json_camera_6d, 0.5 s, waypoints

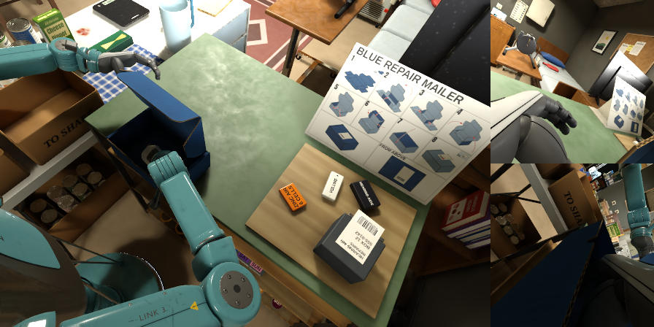R -226 3 788, 13 19 97, -78 -59 22, 66, tips 13 5 124, 19 85 125, 4 88 125. L -287 -241 790, 72 69 -2, -63 64 -44, 60, tips 14 -9 124, 21 -84 125, 4 -85 125. Base. Camera 720, 9 -50 -86
{"right": {"position": [-0.226, 0.003, 0.788], "rotation": [-0.618, 0.783, -0.069, -0.775, -0.592, 0.222], "gripper": 0.066, "thumb": [0.013, 0.005, 0.124], "index": [0.019, 0.085, 0.125], "middle": [0.004, 0.088, 0.125]}, "left": {"position": [-0.287, -0.241, 0.790], "rotation": [0.291, -0.329, -0.898, -0.627, 0.643, -0.439], "gripper": 0.060, "thumb": [0.014, -0.009, 0.124], "index": [0.021, -0.084, 0.125], "middle": [0.004, -0.085, 0.125]}, "base": [0.000, 0.000, 0.000]}

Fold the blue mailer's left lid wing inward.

{"right": {"position": [-0.223, 0.014, 0.801], "rotation": [-0.619, 0.782, -0.071, -0.772, -0.589, 0.239], "gripper": 0.066, "thumb": [0.017, 0.006, 0.125], "index": [0.022, 0.090, 0.126], "middle": [0.004, 0.088, 0.125]}, "left": {"position": [-0.280, -0.182, 0.758], "rotation": [0.290, -0.327, -0.899, -0.630, 0.642, -0.437], "gripper": 0.053, "thumb": [0.016, -0.016, 0.124], "index": [0.021, -0.082, 0.125], "middle": [0.004, -0.083, 0.125]}, "base": [0.000, 0.000, 0.000]}
